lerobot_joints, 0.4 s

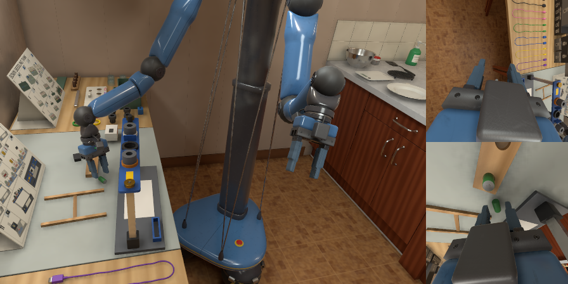R joints 16 27 47 15 -76 81, 563 -296 38, 5 25 -97, -98 19 0, 36. L joints 28 21 113 12 -101 10, 576 425 371, 57 7 -82, 45 -86 23, 51. Torso joints 820. Base. Camera 1248 516 813, -76 -38 -52, -49 87 8
{"right_j1.pos": 16.1, "right_j2.pos": 27.0, "right_j3.pos": 46.9, "right_j4.pos": 15.3, "right_j5.pos": -76.1, "right_j6.pos": 80.9, "right_grip.pos": 38, "left_j1.pos": 27.6, "left_j2.pos": 21.0, "left_j3.pos": 113.4, "left_j4.pos": 11.6, "left_j5.pos": -101.0, "left_j6.pos": 9.5, "left_grip.pos": 55, "t1.pos": 819.7, "forward.pos": 0.0, "left.pos": 0.0, "turn_left.pos": 0.0}

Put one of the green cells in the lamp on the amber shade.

{"right_j1.pos": 16.2, "right_j2.pos": 29.4, "right_j3.pos": 38.9, "right_j4.pos": 15.8, "right_j5.pos": -70.4, "right_j6.pos": 79.4, "right_grip.pos": 38, "left_j1.pos": 27.6, "left_j2.pos": 21.0, "left_j3.pos": 113.5, "left_j4.pos": 11.7, "left_j5.pos": -101.1, "left_j6.pos": 9.5, "left_grip.pos": 55, "t1.pos": 819.8, "forward.pos": 0.1, "left.pos": -0.2, "turn_left.pos": 0.0}
